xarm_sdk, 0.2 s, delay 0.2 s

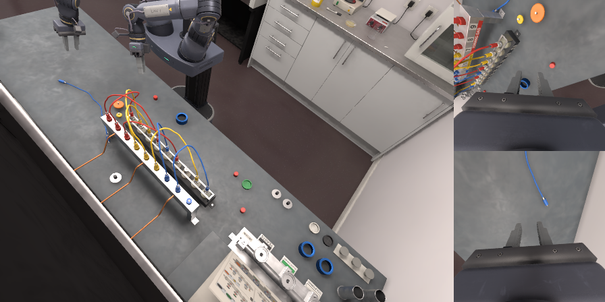R 586 -120 165, 24 -9 -97, 97 -3 24, 32. L 440 215 195, 25 38 -89, -68 -59 -44, 32. Base. Camera 900 991 956, -49 -24 -84, -67 72 18
right.set_servo_cartesian([586.2, -120.2, 165.2, 166.1, 4.8, 87.0])
right.set_gripper_position(249)
left.set_servo_cartesian([439.8, 214.7, 194.6, -154.0, 6.2, -45.6])
left.set_gripper_position(249)
base.move(0.0, 0.0, 0.0)

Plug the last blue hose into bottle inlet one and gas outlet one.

right.set_servo_cartesian([625.4, -119.3, 144.8, 168.3, 21.2, 96.5])
left.set_servo_cartesian([440.2, 242.7, 191.0, -158.2, 23.4, -62.6])
base.move(0.1, 0.2, 0.0)
